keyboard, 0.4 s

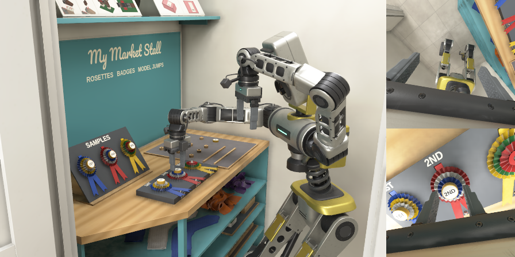R -64 603 1551, 0 100 0, 69 0 72, 45. L 176 342 1289, 0 100 0, -24 0 97, 110. Base. Camera 1533, 0 27 96, 100 0 0

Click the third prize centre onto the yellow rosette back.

R> d23 r21 w65
